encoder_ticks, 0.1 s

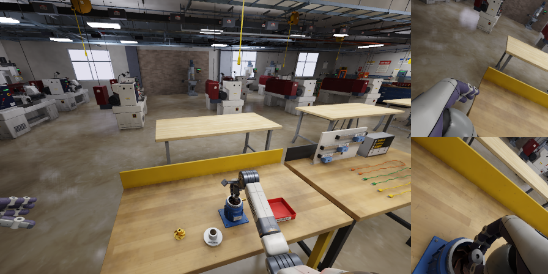R joints 21 25 23 81 13 -73 0, 566 -555 1014, -1 -1 -100, 89 -46 0, 15, tips 16 30 124, 25 60 125, 7 61 125, -10 43 56, -22 42 51. L joints 43 18 -3 107 48 -93 60, 612 144 1314, 9 -81 -58, -97 -20 14, 96, tips 15 12 123, 21 -106 124, 4 -106 125, -13 -107 122, -28 -104 102. Torso joints 896. Base. Camera 126 -53 1643, 75 -53 -40, -57 -82 0
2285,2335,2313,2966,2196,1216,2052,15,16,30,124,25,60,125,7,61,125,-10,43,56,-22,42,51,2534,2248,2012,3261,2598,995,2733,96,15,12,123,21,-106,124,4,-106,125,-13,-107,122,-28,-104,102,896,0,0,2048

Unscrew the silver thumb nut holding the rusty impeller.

2295,2429,2290,2862,2500,1216,1686,0,18,61,112,21,45,119,6,46,118,-10,43,56,-21,41,51,2534,2248,2012,3260,2598,996,2733,96,15,12,123,21,-106,124,4,-106,125,-13,-107,122,-28,-104,102,896,0,0,2048
